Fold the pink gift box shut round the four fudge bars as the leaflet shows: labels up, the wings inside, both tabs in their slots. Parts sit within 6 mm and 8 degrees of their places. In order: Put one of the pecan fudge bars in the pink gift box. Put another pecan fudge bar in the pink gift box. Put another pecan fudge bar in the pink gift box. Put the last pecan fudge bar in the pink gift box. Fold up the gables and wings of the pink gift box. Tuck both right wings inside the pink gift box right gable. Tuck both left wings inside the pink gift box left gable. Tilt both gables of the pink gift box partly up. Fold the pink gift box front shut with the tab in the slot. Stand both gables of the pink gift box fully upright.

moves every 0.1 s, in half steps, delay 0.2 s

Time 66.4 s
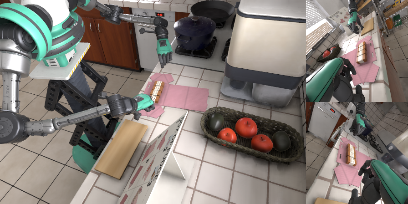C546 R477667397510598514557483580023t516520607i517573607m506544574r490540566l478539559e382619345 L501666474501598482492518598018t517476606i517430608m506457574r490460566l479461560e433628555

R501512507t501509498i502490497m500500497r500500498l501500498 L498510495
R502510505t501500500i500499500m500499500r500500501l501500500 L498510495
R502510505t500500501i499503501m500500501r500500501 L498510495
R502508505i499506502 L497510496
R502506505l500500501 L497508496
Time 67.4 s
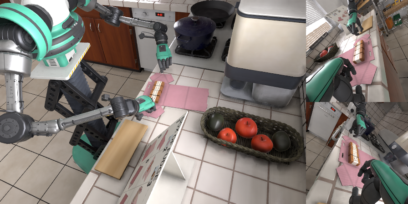C546 R478672400510598514557483580018t517524606i517570608m506544575r490540566l479539560e383622348 L500671472501598482492518598018t517476606i517430608m506457574r490460566l479461560e432630553

hold
R498516504500498500500 L498516499
R496532507500496500500 L497530496
R496534507 L497534496502500501500
R501524503 L499524497
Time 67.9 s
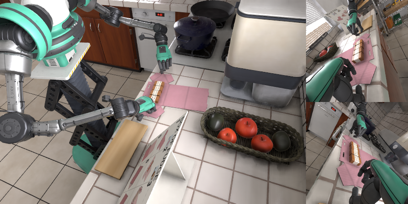C546 R478675401510598514556483581018t517524606i517570608m506544575r490540566l479539560e383623348 L500674471501598482492518598018t517476606i517430608m506457574r490460566l479461560e432630552

R502512505 L497512496
R502506510t500499500 L497506492
R503506515 L496504487
R505506516t501499501 L497504485t501500501
R503506515 L497504485
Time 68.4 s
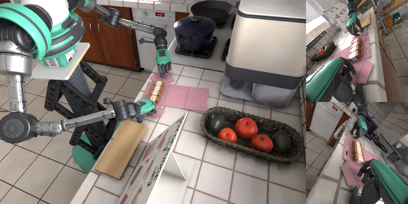C546 R478678402510599514556483581018t516524606i517570608m506544575r490540566l479539560e384625350 L499677470501599483492517598018t516476606i517430608m506457574r490460566l479461560e432631550

R503504515 L496504487
R502500514 L496498487
R503492513t502501501 L496492487
R503486513t503502500 L497484489
R503478513t504504499 L497478489t503496498
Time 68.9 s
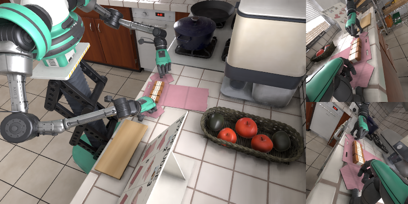C546 R479678404510599513556484581020t515521607i517570608m506544575r490540566l479539560e385626351 L499677468501599484492516598021t515479608i517430608m506457574r490460566l479461560e432632550

R501472512t504506497 L496472487
R502468514t504507496 L492470485t503494497
R502468519t504508496 L491468482t503493497
R504468522t504509496 L491470478t504492496
R504472527t504509497 L492472476
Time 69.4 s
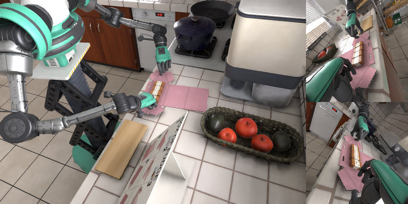C546 R479672405510599514555483581023t516519608i517570608m506544575r490540566l479539560e385624350 L499671467502599484492516598022t515480608i517430608m506457574r490460566l479461560e433631550

R503476524t504510497 L491474478t504491497
R499482506t504509497 L497482494t504492498
R494488486 L503488515t503493498
R492488469t501502501 L510488532t501498501
R491482461t498496503 L512482538t498504503
